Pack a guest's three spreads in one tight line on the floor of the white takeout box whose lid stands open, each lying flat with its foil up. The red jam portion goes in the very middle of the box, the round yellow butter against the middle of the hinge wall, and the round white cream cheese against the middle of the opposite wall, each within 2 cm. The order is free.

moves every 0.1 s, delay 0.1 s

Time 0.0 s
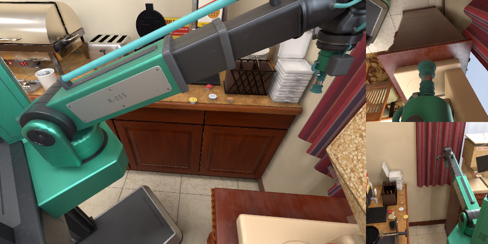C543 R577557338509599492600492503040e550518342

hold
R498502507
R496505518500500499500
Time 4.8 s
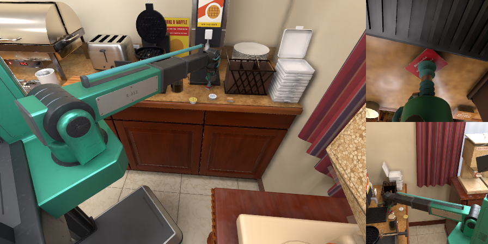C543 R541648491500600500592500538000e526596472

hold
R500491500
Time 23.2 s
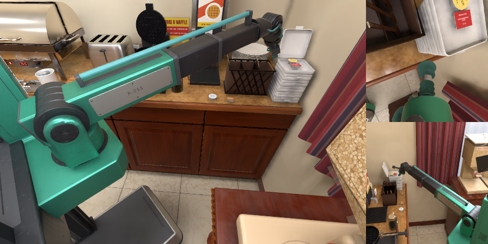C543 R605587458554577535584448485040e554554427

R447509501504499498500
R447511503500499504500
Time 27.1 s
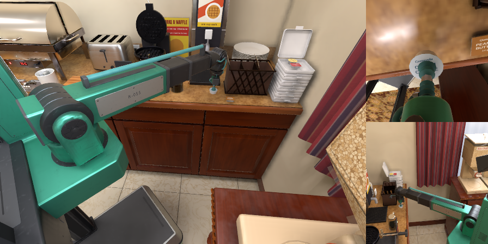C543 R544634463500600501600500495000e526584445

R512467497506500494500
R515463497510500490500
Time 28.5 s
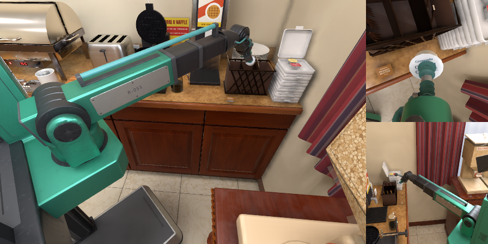C543 R590590457554575539584448484000e541557424

R548492497491501508500
R543494499489501512500
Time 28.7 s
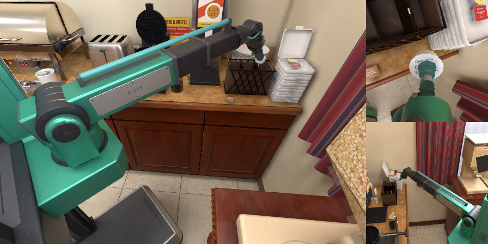C543 R598588457550579534586451486000e553553427

R541495499489501514500
R540496499489501514500
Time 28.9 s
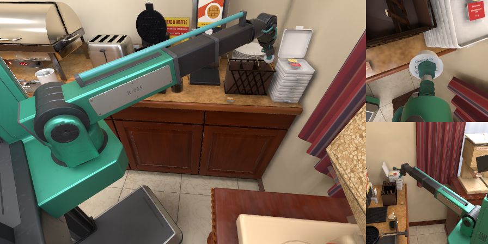C543 R607587457542587527591460489000e566549430

R541497500489500515500
R541498501490500515500
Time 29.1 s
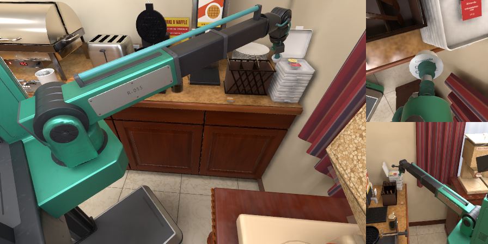C543 R617587456531593519595470492000e580545435

R540499502491500515500
R540500502491500515500
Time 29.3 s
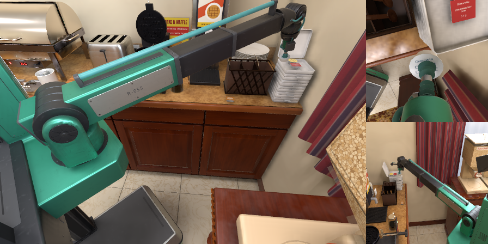C543 R625586457521597513598480494000e594543439

R541502502491500515500
R540503503492500514500
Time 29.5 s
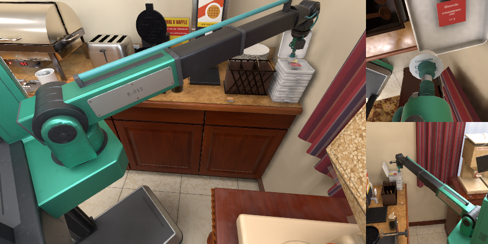C543 R634587457509599506599491495000e608542442

R534503504494500509500
R525502503497500504500
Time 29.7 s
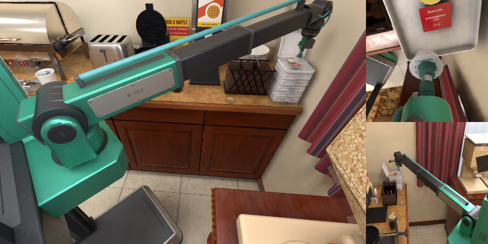C543 R642587458501600501600499495000e620542446

R513501501
hold
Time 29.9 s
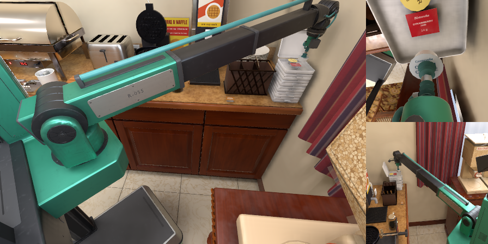C543 R646588458500600500600500495000e624543447

hold
hold
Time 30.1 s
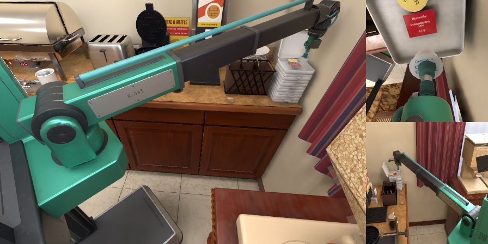C543 R646588458500600500600500495000e624543447

R500510500
R499519500500501501500
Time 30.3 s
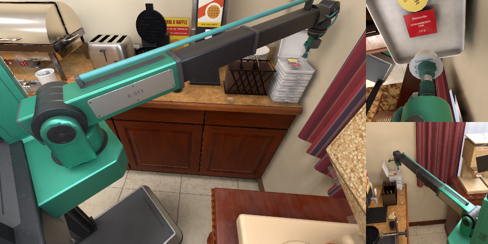C543 R646589458501600500600499495000e623544447

R499522500
R500521500
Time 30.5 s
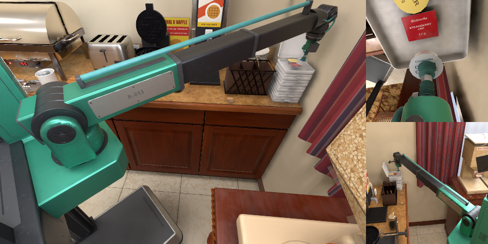C543 R645594458500600500600500494000e624549447

R500517500
R500513500
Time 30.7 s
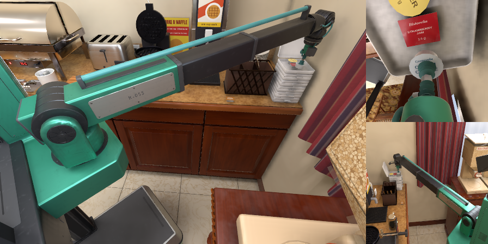C543 R645599458500600500600500494000e624552447

R500510500
R500509500
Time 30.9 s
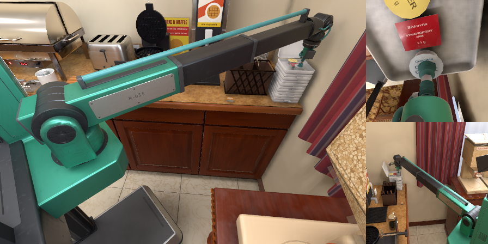C543 R645601458500600500600500494000e624554447

R500505500
hold
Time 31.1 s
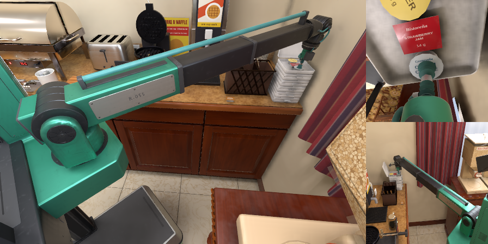C543 R645602458500600500600500494000e624555447

hold
R500501500500500500530
hold
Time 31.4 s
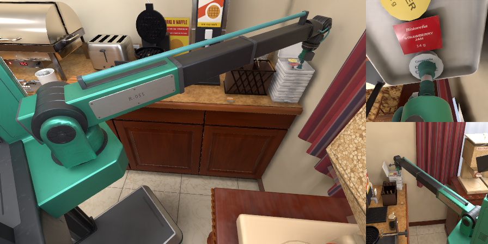C543 R645602458500600500600500494000e623555447

hold
hold
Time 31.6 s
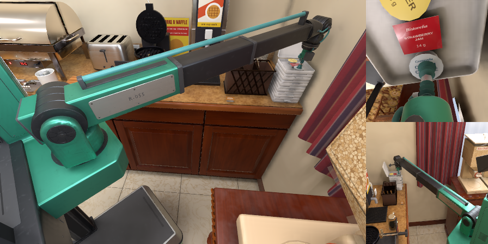C543 R645602458500600500600500494000e623556447

hold
hold
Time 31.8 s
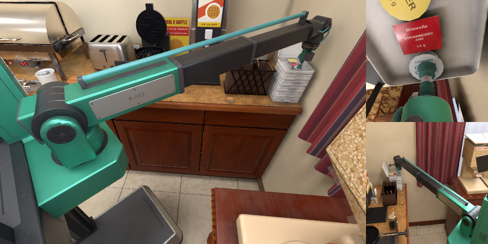C543 R645602458500600500600500494040e623556447

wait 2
R501490500
R500479500500500499500
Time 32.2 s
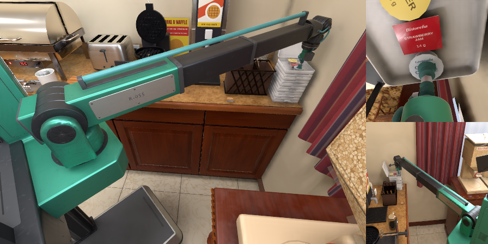C543 R645602458500600500600500494040e624554447

R497472497503500495500
R493471495505500490500
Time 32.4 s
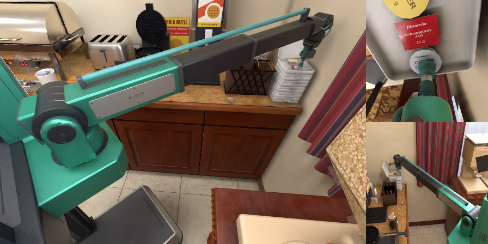C543 R645594458503600502600497494040e622549445

R489474491507500487500
R486480489508500485500
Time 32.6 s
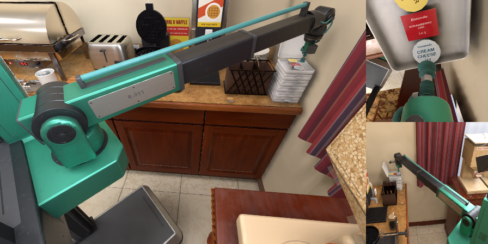C543 R643588456512599507599488494040e615544441

R484486487508500484500
R483489486507500485500
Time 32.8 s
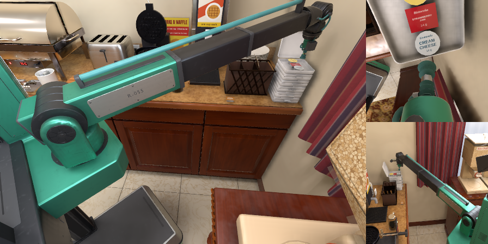C543 R640586454522597512598479493040e605542436

R482492486507500485500
R481493485508500485500
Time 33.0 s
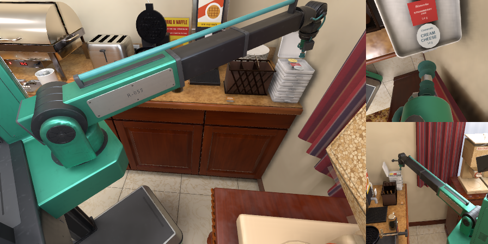C543 R635583450535592518594466491040e596543430

R481494484508500485500
R481494484507500485500
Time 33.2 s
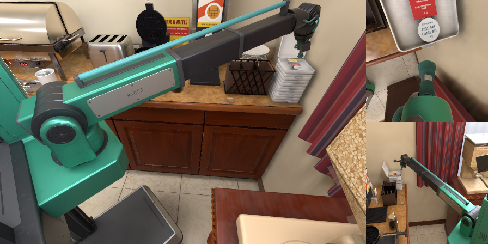C543 R631582447545586524589456489040e587544424

R481494485507500485500
R481493485506501486500
